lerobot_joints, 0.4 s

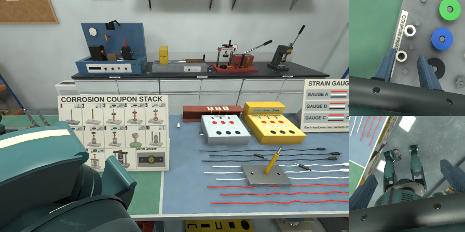R joints 132 30 -80 93 -49 115 -104, 335 -110 449, 0 0 -100, 0 -100 0, 110. L joints 112 126 -98 44 -132 73 62, -148 859 69, -38 33 -87, 67 74 -1, 38. Torso joints 395. Base. Head 44 34. Camera 93 62 501, 60 57 -56, 69 -72 0
{"right_j1.pos": 131.6, "right_j2.pos": 29.6, "right_j3.pos": -80.0, "right_j4.pos": 92.7, "right_j5.pos": -48.6, "right_j6.pos": 115.1, "right_j7.pos": -103.9, "right_grip.pos": 100, "left_j1.pos": 111.7, "left_j2.pos": 125.7, "left_j3.pos": -98.2, "left_j4.pos": 44.4, "left_j5.pos": -132.2, "left_j6.pos": 73.1, "left_j7.pos": 62.1, "left_grip.pos": 35, "t1.pos": 394.9, "forward.pos": 0.0, "left.pos": 0.0, "turn_left.pos": 0.0, "pan.pos": 43.9, "tilt.pos": 34.1}

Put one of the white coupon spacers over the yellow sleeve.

{"right_j1.pos": 131.6, "right_j2.pos": 29.6, "right_j3.pos": -80.0, "right_j4.pos": 92.7, "right_j5.pos": -48.6, "right_j6.pos": 115.1, "right_j7.pos": -103.9, "right_grip.pos": 100, "left_j1.pos": 111.8, "left_j2.pos": 125.9, "left_j3.pos": -98.4, "left_j4.pos": 43.4, "left_j5.pos": -132.0, "left_j6.pos": 72.1, "left_j7.pos": 61.2, "left_grip.pos": 35, "t1.pos": 394.9, "forward.pos": -0.1, "left.pos": 0.0, "turn_left.pos": 0.0, "pan.pos": 43.9, "tilt.pos": 34.1}
